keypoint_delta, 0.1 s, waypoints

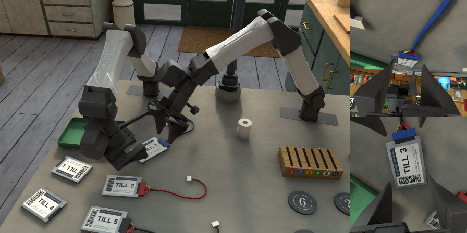R -112 656 678, 24 95 20, 63 0 -78, 75. L -29 656 737, -52 74 -42, 63 -1 -78, 58. Camera 687, 0 62 79, 100 0 0

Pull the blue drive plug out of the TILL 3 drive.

R500506498500500500500500500 L500502500
